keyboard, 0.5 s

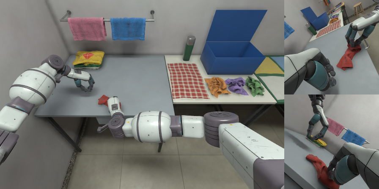R -180 724 541, -11 80 59, -17 -60 79, 0, tips 22 52 151, 30 67 153, 6 65 153. L -367 670 638, -1 100 0, -91 -1 -42, 4, tips 21 -46 153, 30 -70 154, 6 -70 154. Base. Head 0 49. Camera 1543, 0 75 66, 100 0 0

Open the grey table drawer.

R> f4 w4 k19 l4 thumb 0 -5 2 index 1 3 2 middle 0 0 1
